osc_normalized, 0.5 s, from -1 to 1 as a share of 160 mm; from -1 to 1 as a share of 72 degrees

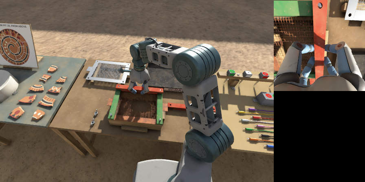R 534 244 89, 0 0 -100, 74 -68 0, 42, tips 0 -30 157, 31 0 157, 0 30 157, -31 0 156. Base. Head 9 50. Camera 17 175 690, 64 10 -77, 16 -99 0

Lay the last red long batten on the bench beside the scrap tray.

[0.006, -0.093, 0.279, 0.000, 0.000, 0.000, 0.66, 0.000, 0.000, 0.000, 0.000, 0.000, 0.000, 0.000, 0.000, 0.000, 0.000, 0.000, 0.000, 0.000, 0.000, 0.000, 0.000, 0.000]
